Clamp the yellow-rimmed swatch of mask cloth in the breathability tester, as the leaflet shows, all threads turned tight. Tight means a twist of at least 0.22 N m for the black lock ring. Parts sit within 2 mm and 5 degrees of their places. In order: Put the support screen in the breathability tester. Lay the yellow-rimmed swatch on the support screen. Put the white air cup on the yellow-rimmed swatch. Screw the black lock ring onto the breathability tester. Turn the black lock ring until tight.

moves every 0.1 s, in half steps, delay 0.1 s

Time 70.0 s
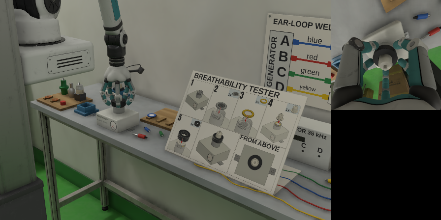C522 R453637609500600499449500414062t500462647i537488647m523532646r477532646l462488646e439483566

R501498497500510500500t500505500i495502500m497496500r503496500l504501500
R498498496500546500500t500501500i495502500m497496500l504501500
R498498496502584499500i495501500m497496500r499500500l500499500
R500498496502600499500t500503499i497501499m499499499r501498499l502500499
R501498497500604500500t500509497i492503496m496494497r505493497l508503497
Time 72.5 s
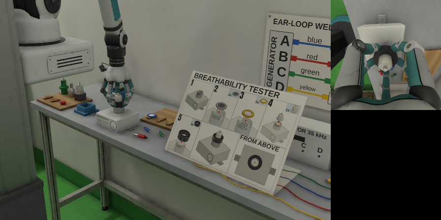C522 R453638609500600501597500476052t500466647i531490647m520527646r480529646l467489646e439483567

R501500493499604498500
R500500491499604498500
R498498492500604500500m490490494r507485494
R499500494500604500500
R499500494498604501500
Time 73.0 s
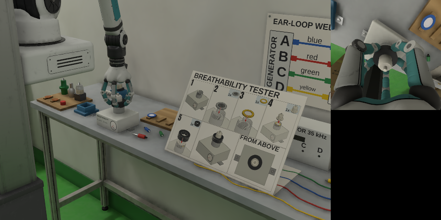C522 R453638609500600500533500406052t500466647i531490646m519527646r480528646l466489646e439483567

R499498494498578501500
R497498495500534500500
hold
hold
R499498498500500500500
hold
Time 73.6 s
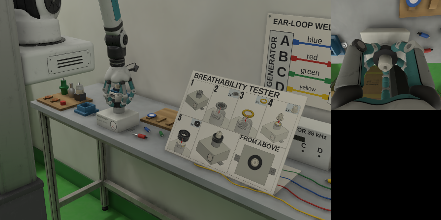C522 R453638609500600500489500401052t500466647i531490646m519527646r479528646l466489646e439483567

hold
Ri486505494m491489495l515506494
R501498497500500500500
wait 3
R498498496500498500500t500510496i487504495m492490496r507487495l513506495
R497498495500496500500t500505498i494502498m497495498r503494498l506503498
Rt500499500i500499500m500499500r500500501l500500501
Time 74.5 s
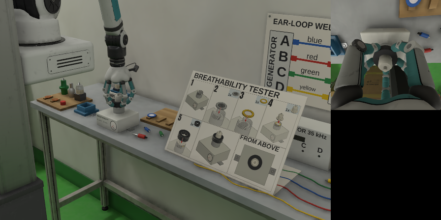C522 R453638609500600500489500401052t500466647i531491646m519527646r479528646l466489646e439483567

R497500495498490501500m500501500r500501500l499500500
R497500495498454501500i501500500m500501500r500501500
R498500496500418500500t500500499m500501500r499501500
R498498496500400500500t500499500i501500500m501502500r498502500l498500500
R500498496500398500500t500495500i505498500m503505500r497504500l495499500
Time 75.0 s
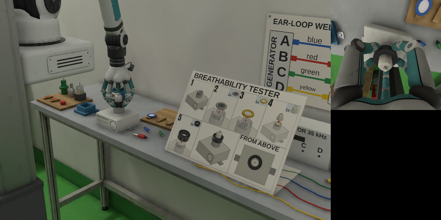C522 R453638609500600500522500402056t500464647i533490647m520529646r479530647l465488647e439483567

R500498496500398500500t500494500i506497500m504504500
R501498497500398500500i506497499m503503500r499501500l498499500
R499498498500400500500t500499500i502499500
R499498498501400502500t500501500
R501498497501400502500i499500500
